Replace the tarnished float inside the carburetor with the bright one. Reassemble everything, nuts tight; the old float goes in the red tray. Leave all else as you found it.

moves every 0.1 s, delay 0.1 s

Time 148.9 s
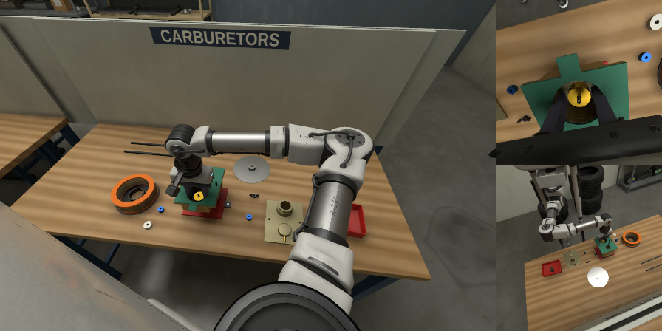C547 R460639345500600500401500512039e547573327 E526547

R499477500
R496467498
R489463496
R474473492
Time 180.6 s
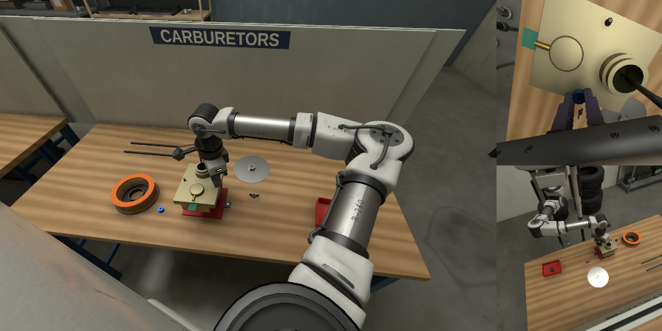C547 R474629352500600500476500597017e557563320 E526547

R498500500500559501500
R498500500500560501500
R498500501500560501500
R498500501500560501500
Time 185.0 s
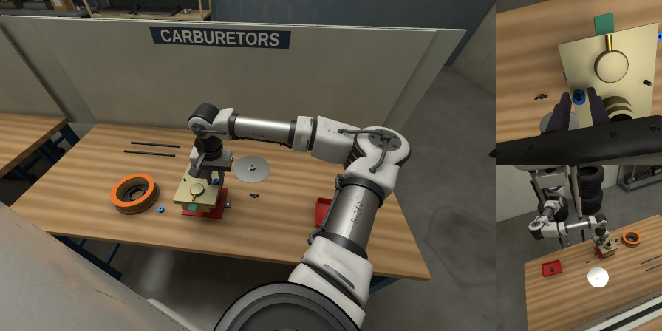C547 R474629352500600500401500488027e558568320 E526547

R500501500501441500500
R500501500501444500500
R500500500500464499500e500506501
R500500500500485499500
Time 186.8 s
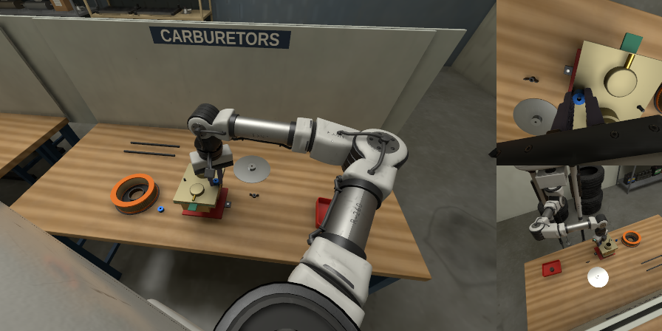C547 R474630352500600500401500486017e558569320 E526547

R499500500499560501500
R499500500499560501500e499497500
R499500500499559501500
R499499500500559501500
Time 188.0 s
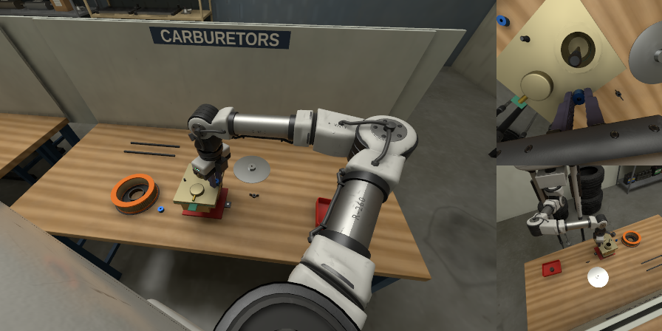C547 R474630352500600500564500577017e557561319 E526547

R499499501500560501500
R499499501500560501500
R499499501500560501500
R499499501500560501500
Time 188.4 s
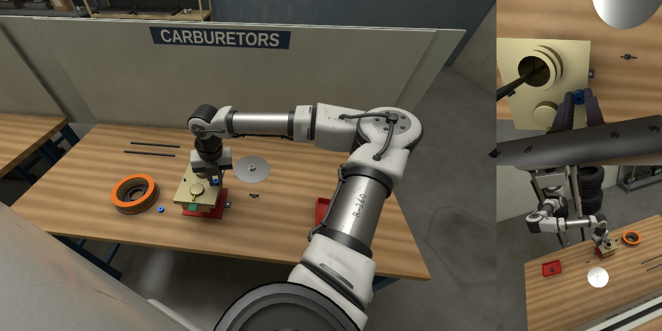C547 R474630352500600500600500493017e556556319 E526547

R499499501500560501500e497492499
R499499501500559501500
R499499501500559501500
R499499501500560501500
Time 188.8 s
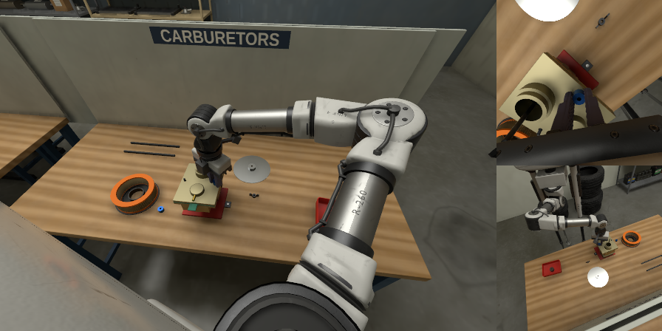C547 R474630352501600500570500428017e555553318 E526547

R499499501500556501510
R499499501500537501500
hold
hold
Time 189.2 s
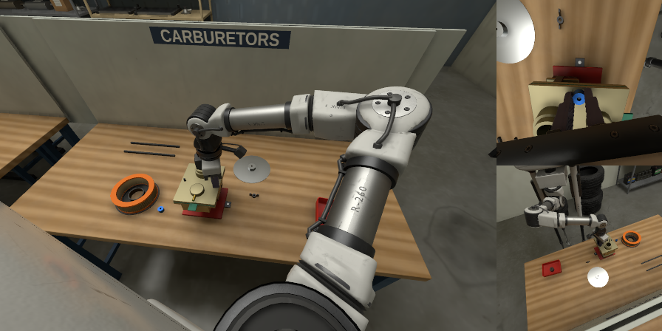C547 R474630352501600500512500401017e553547318 E526547

hold
hold
R501500500500496500500
R501500500500477500500
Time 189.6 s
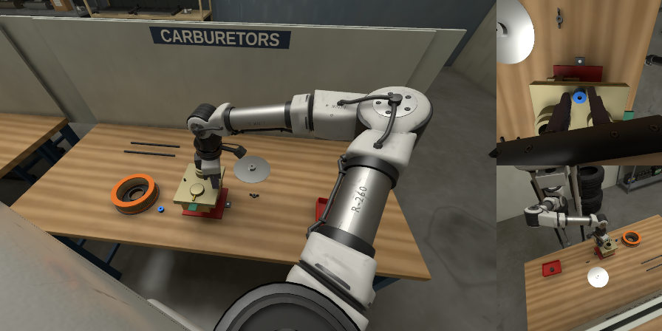C547 R474630352500600500513500401027e553548317 E526547

R500500500500456500500
R500500500500443500500
R500500500500440500500
R500500500501440500500
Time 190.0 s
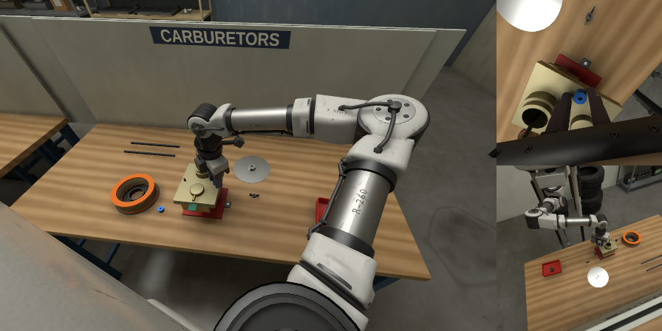C547 R474630352500600499575500434027e555552318 E526547

R500500500501440500500
R500500499501440500500
R500500500501441500500
R500500500501441499500
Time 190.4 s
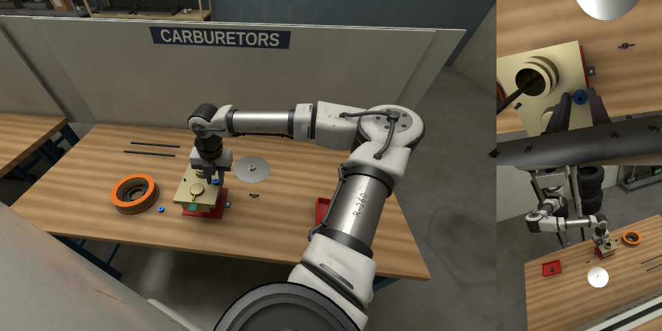C547 R474629352500600500599500512027e556557319 E526547

R500501500500440499500
R500500500500440500500
R500500500500440500500
R500500500501441500500
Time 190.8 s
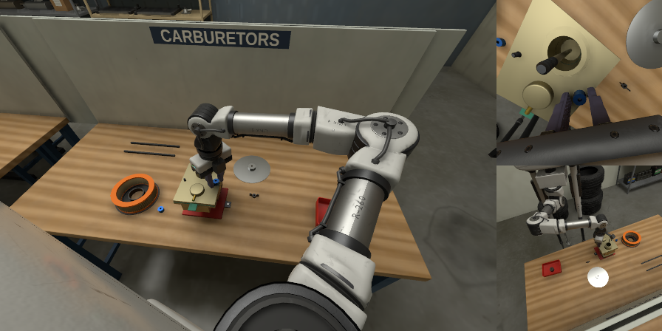C547 R474630352500600500566500575027e556560319 E526547

R500500499501441500500
R500500500500440500500
R500500500500440500500
R500500500501440500500
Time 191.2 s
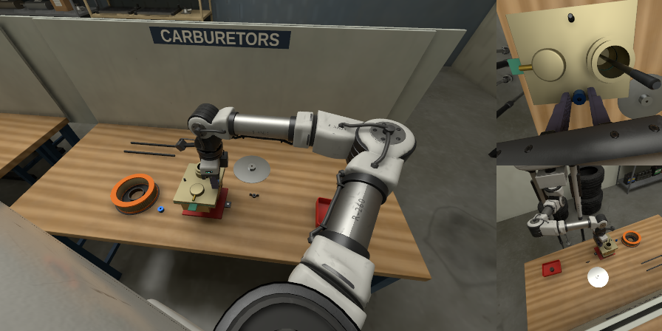C547 R474630352500600500488500599027e557563319 E526547

R500500500501440500500
R500500500501440500500
R500500500500441499500e501509501
R501500500500441499500
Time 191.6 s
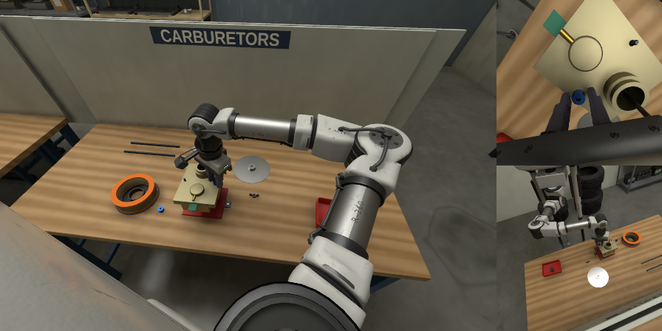C547 R474630352499600500418499558027e558566320 E526547

R500500500500440500500
R500500500501440500500
R500501500501440500500
R500501500500441500500
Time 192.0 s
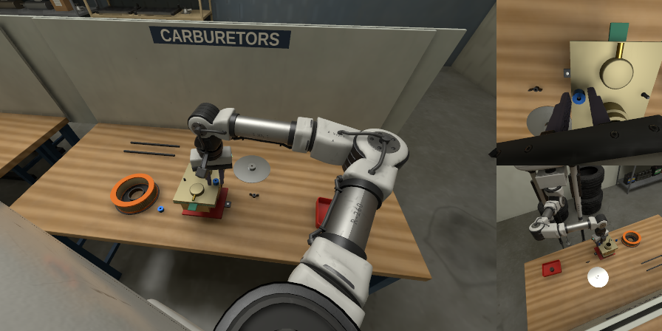C547 R474629352500600500402500478027e558569320 E526547

R500500500500445500500
R500500500501464500500
R500500500501485500500
R500500500500497500500
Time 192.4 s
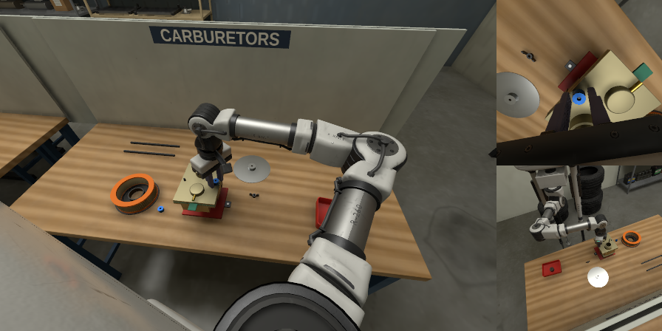C547 R474629352499600500434500424027e558571320 E526547

hold
hold
R500500500500500499473
hold
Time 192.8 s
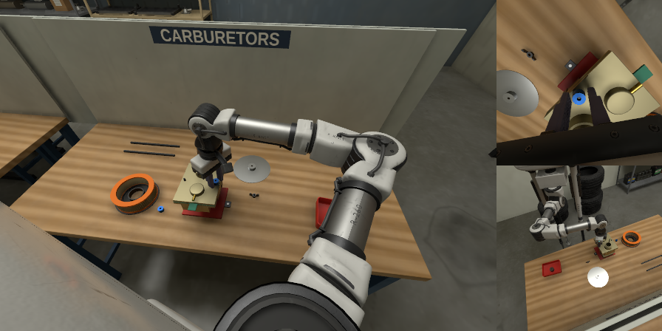C547 R474629352500600500435500424027e558571320 E526547

R500500500500500500500
hold
hold
hold
R500500500500504500500
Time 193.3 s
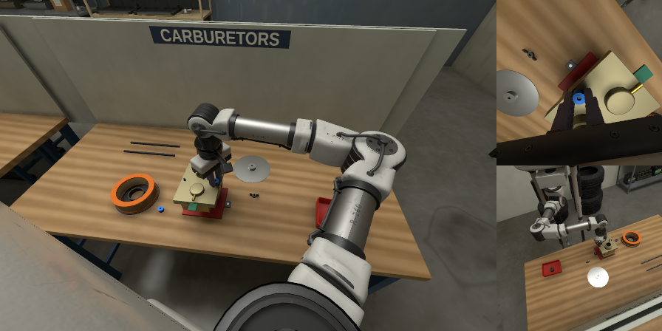C547 R474629352500600500435500424017e558571320 E526547

R500500500500523500500
R500500500500545500500
R500500500500557500500
R500500500499559501500
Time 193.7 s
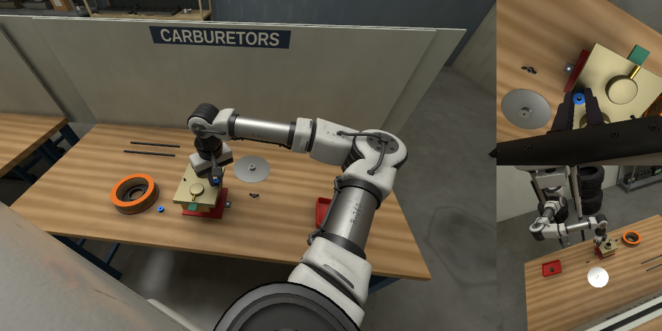C547 R474629352500600500406500466017e557569320 E526547

R500500500499560501500e499497500
R500500500499560501500
R499500500500560501500
R499500500499560500500
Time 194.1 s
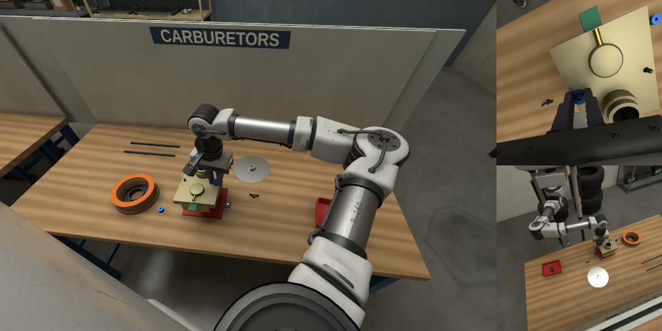C547 R474630352500600500412500547017e557567320 E526547

R499500500499560501500e499497500
R499500500500559501500
R499500500500559501500
R499500500500560501500
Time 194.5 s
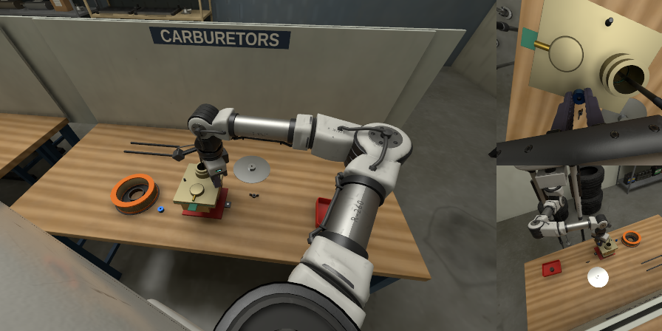C547 R474630352500600500466500594017e557566320 E526547

R499500500500560501500
R499500500500560501500
R499500501500560501500
R499500501500559501500e500496499
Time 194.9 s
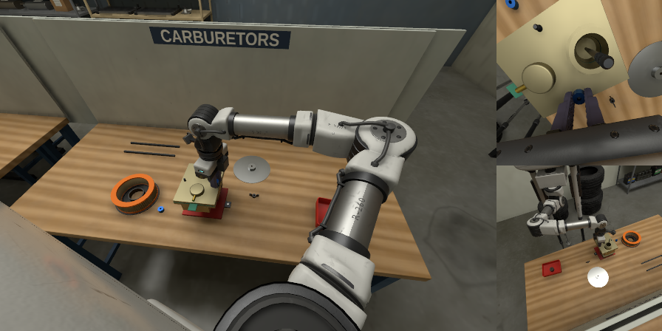C547 R474630352500600500547500588017e557562319 E526547

R499500501500559501500
R499500501500560501500
R499500501500560501500
R499500501500560501500
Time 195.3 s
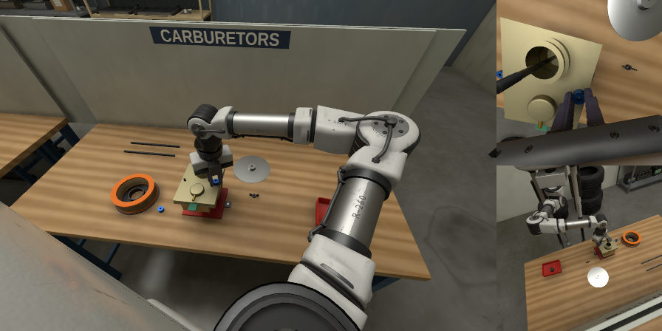C547 R474630352501600500597499524017e556559319 E526547

R499500501500560501500
R499500501500560501500
R499500501500560501500
R499500501500560501500
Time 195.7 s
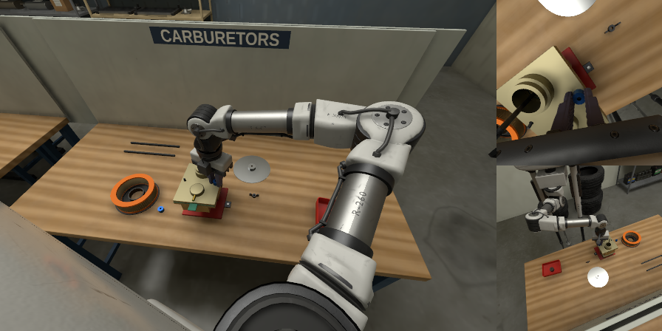C547 R474630352501600500583499444017e555554319 E526547

R499500501500560501500
R499500501500556501510e498491498
R499500501500536501500
R499500501500515501500
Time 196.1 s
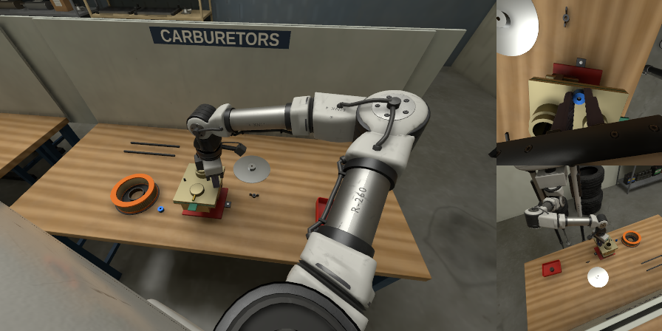C547 R474630352501600500518500402017e553549318 E526547

hold
R500500500500496501500
R501500500500476500500
R501500500500455500500
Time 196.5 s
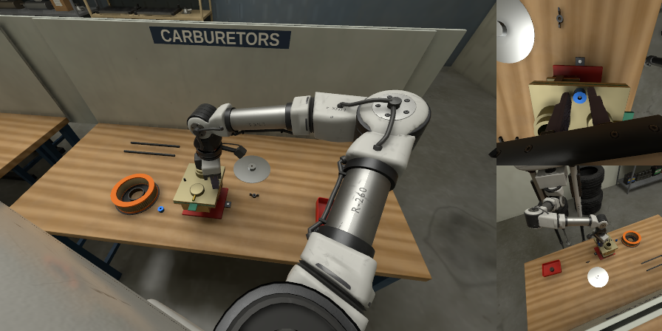C547 R474630352500600500517500401027e554549318 E526547

R500500500501443500500
R500500500501441500500
R500500499501440500500
R500500500500440500500
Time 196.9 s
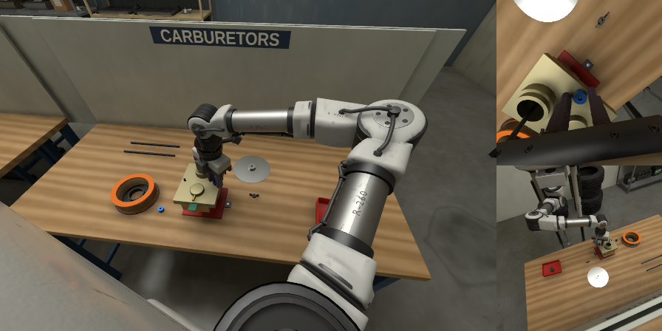C547 R474630352500600500581500442027e555553318 E526547

R500500500500440500500
R500500500501440499500
R500500500501440500500
R500500500501441500500
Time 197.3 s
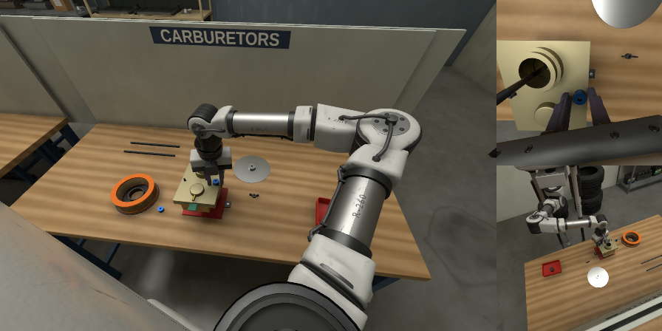C547 R474630352500600500598500522027e556558319 E526547

R500500500500441500500
R500500500501440500500
R500500500501440500500
R500501500501440500500
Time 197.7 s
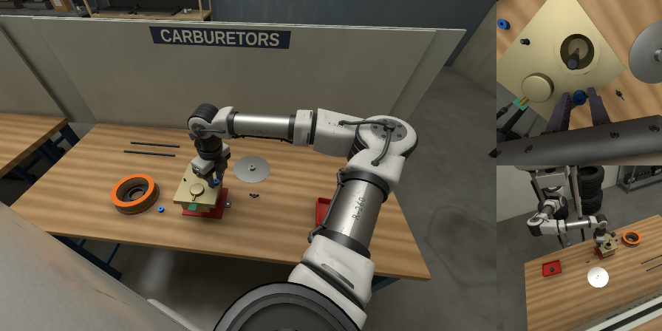C547 R474630352500600500549500587027e557561319 E526547

R500500500500441499500
R500500500500441499500
R500500500500440500500
R500500500500440500500
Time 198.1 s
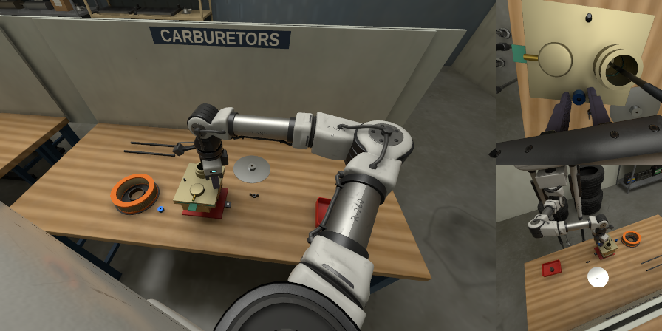C547 R474630352500600500458500591027e557565320 E526547

R501500500501440500500
R500500500501440500500
R500500500500440500500
R500500500500441500500
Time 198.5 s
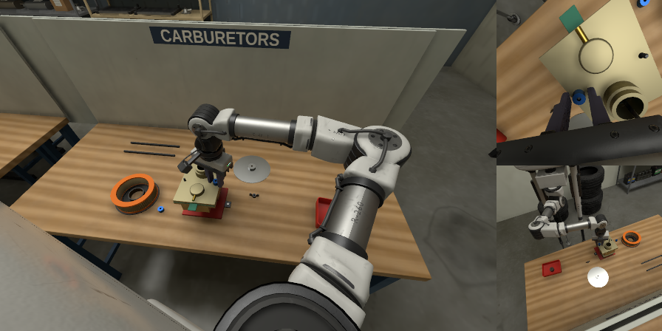C547 R474630352500600500408500539027e558567320 E526547

R500500500501441500500
R500500500501440500500
R500500500501440499500
R500501500500444499500
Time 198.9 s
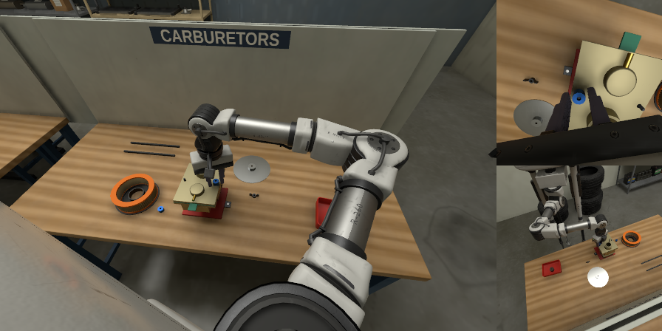C547 R474630352500600500414500449027e558570320 E526547

R500501500500464500500
R500500500500485500500
hold
hold
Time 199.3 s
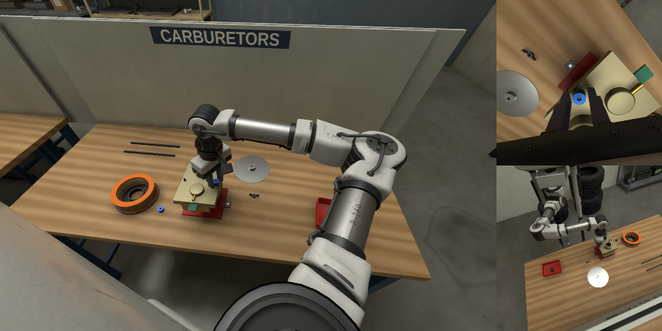C547 R474630352500600500435500424027e558570320 E526547

R500500500500501500473
hold
R500500500500500500500
hold
hold
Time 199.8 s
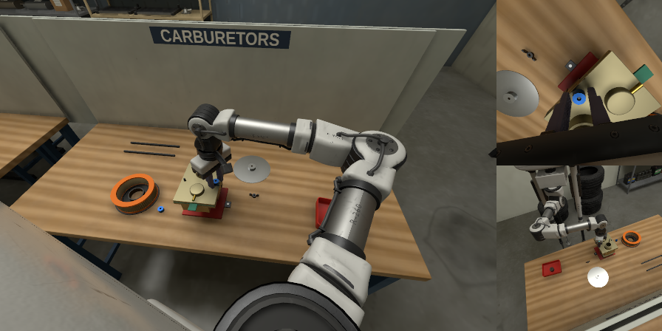C547 R474630352500600500435500424027e558570320 E526547

hold
R500500500500504500500
R500500500500522500500e500501500
R500500500500541500500
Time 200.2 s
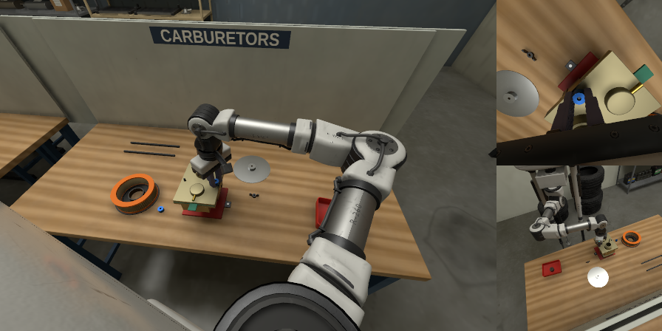C547 R474630352500600500431500427017e558570320 E526547

R500500500499552500500
R500500500499555500500
R500500500499556501500
R500500500500556501500e501497499
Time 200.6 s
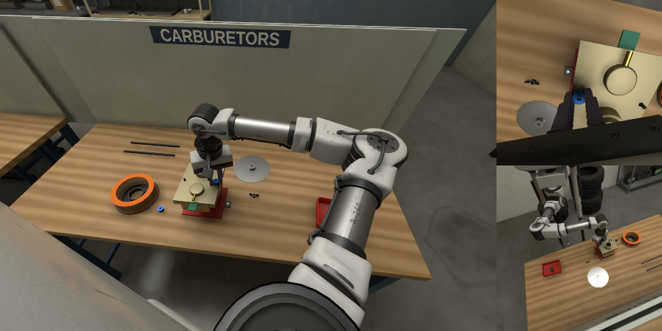C547 R474630352500600500402500481017e557569320 E526547

R499500500500555501500
R499500500500555501500
R499500500500555501500
R499500500499556501500
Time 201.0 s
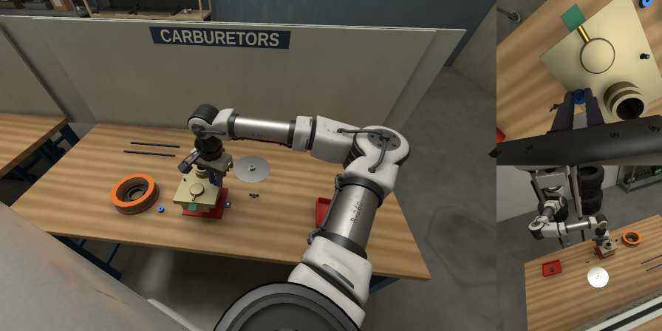C547 R474630352501600500423500563017e557566320 E526547

R499500500499556501500e499497500
R499500500500556501500
R499500500500555501500
R499500500500555501500
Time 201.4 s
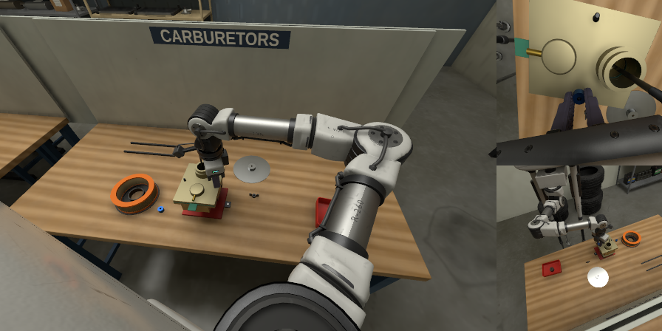C547 R474630352501600500490500599017e557564320 E526547

R499500500500555501500
R499500501500555501500
R499499501500550501500
R499499501500544501500e498497500
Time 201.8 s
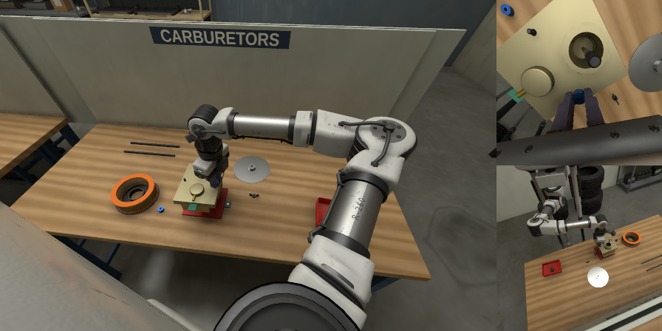C547 R474630352500600500561500579017e557561319 E526547

R499499501500541500500
R499499501500541500500
R499499501500541501500
R499499501500539501500
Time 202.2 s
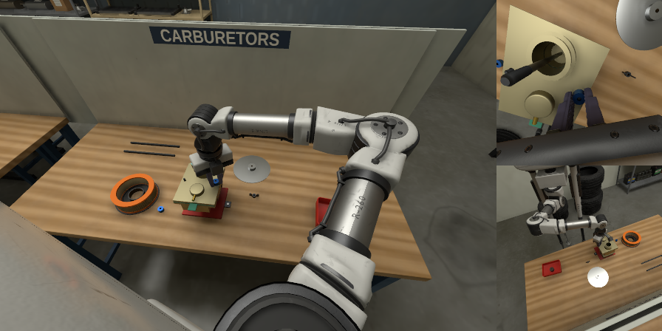C547 R474630352500600500591500541018e556559319 E526547

R499499500500526500500
hold
R499500499
hold
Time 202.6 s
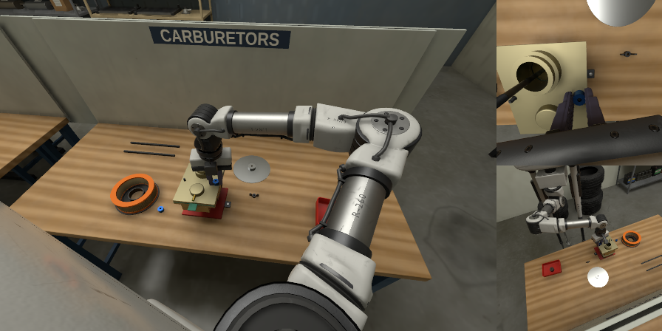C547 R474630352501600500600499505019e556557319 E526547

R499500499500500501511
hold
hold
hold
R500498500
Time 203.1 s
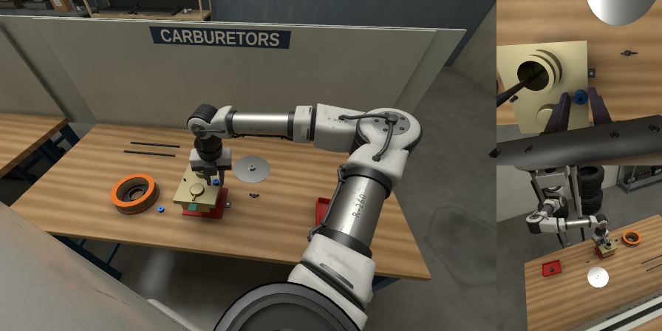C547 R474630352500600500600500505030e556558319 E526547

R501488500
R500476500500498500500
R496467499500486500500
R490465498500472500500
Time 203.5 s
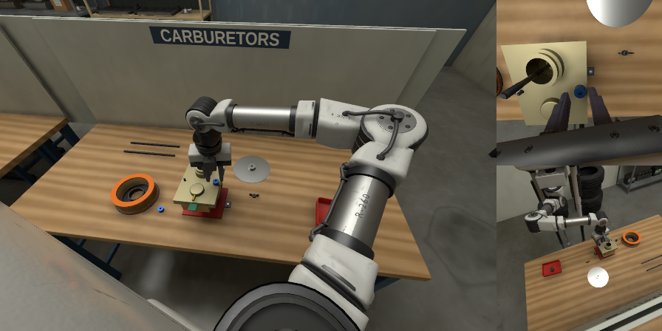C547 R473622352500600500599500512030e556554318 E526547

R475474497500459499500
R460487495500452499500
R451500493500448500500
R450506493500447500500
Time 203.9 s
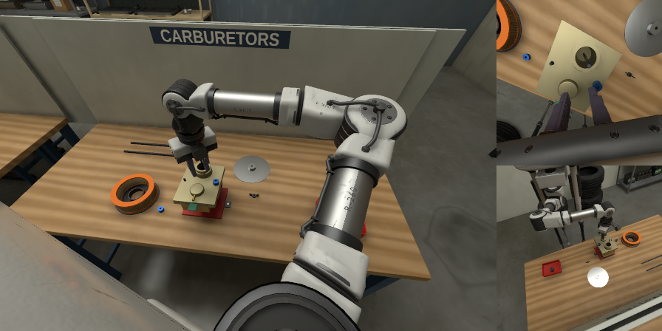C547 R462615351500600500579500562030e549553322 E526547

R450509493500447500500
R450509494501448500500
R449509494501448501500
R450510493500448501500
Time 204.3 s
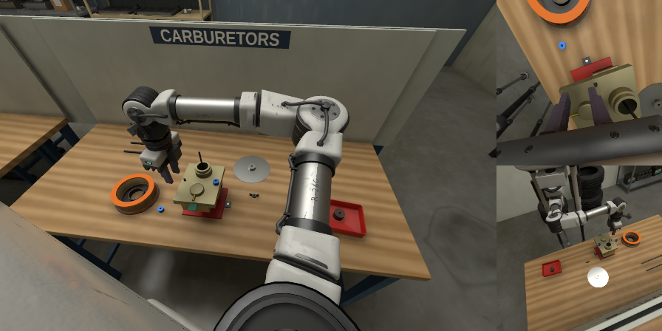C547 R441618348500600500516500599030e532559331 E526547

R454517494500447500500
R461527495501447500500
R476538497501448501500
R489546499501448501500
